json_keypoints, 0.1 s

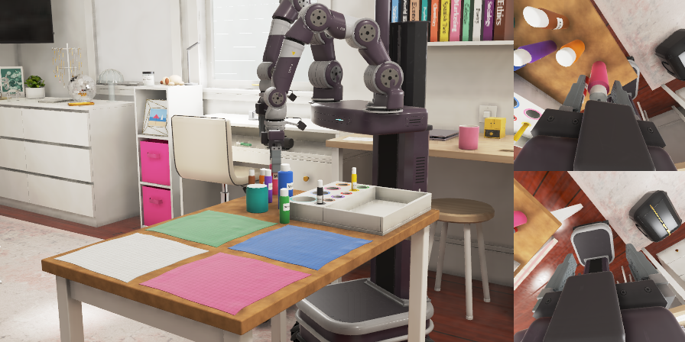R 332 -111 160, 0 0 -100, 0 -100 0, 94. L 412 111 88, 1 0 -100, -34 -94 0, 50. Base. Camera 1255 1928 465, -39 -90 -19, -92 40 -2
{"right": {"points": [332.4, -110.7, 279.9, 332.2, -53.7, 159.9, 332.2, -167.7, 159.9]}, "left": {"points": [411.7, 111.8, 207.7, 400.4, 78.4, 87.7, 424.3, 144.4, 87.6]}, "base": [0.0, 0.0, 0.000]}

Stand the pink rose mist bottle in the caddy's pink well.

{"right": {"points": [332.5, -110.8, 279.8, 332.3, -53.8, 159.8, 332.3, -167.8, 159.8]}, "left": {"points": [411.3, 112.1, 207.9, 400.6, 79.7, 87.9, 423.7, 143.7, 87.9]}}
